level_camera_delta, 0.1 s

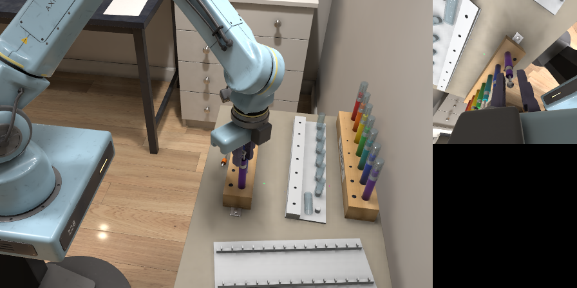R 63 555 587, -1 100 -1, -78 -1 -63, 20. Camera 684, 0 67 74, 100 -1 0

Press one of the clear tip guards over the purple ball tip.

R500474500500500500500
